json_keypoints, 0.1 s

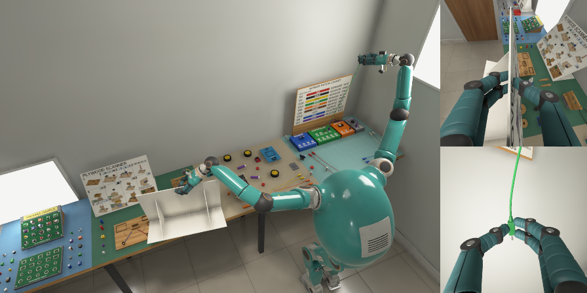R 545 -372 1536, 89 40 -20, -43 90 -11, 5, tips 0 -15 145, 12 8 146, -12 8 146. L 287 849 1217, 15 77 -62, 98 -18 2, 0, tips 0 5 145, 12 -11 145, -12 -6 145. Base. Camera -694 875 2305, 73 -20 -66, -33 -94 -8
{"right": {"points": [437.5, -420.8, 1560.6, 550.0, -383.7, 1537.7, 539.2, -361.1, 1535.1], "thumb": [0.0, -14.7, 144.6], "index": [11.5, 7.6, 146.1], "middle": [-11.5, 7.6, 146.3]}, "left": {"points": [268.7, 756.6, 1290.5, 297.0, 847.5, 1216.8, 277.3, 851.2, 1216.5], "thumb": [0.0, 5.3, 144.6], "index": [11.5, -10.5, 145.3], "middle": [-11.5, -6.4, 145.1]}, "base": [0.0, 0.0, 0.000]}

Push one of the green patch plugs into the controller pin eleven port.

{"right": {"points": [437.7, -420.7, 1560.5, 549.1, -381.3, 1537.4, 540.6, -363.3, 1535.3], "thumb": [0.0, 16.8, 126.0], "index": [11.5, -16.2, 132.6], "middle": [-11.5, -16.7, 132.3]}, "left": {"points": [268.8, 756.5, 1291.0, 297.1, 847.4, 1217.3, 277.4, 851.1, 1217.0], "thumb": [0.0, -19.7, 128.7], "index": [11.5, 11.4, 133.7], "middle": [-11.5, 23.0, 125.4]}, "base": [-2.4, -9.8, 0.000]}
